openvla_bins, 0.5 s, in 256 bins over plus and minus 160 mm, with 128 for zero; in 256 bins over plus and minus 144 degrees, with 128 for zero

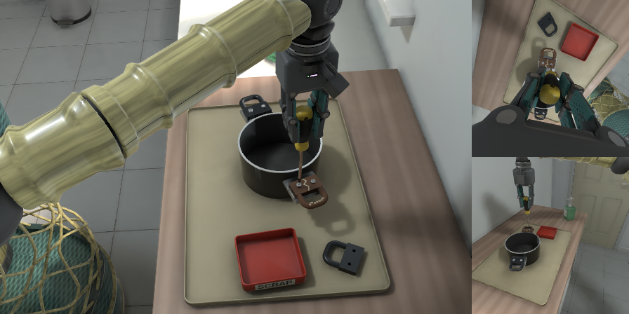R 110 -56 855, 6 68 73, -97 21 -12, 27. Camera 836, -5 -68 -73

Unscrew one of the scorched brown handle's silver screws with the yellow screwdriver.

129 130 126 131 163 166 40
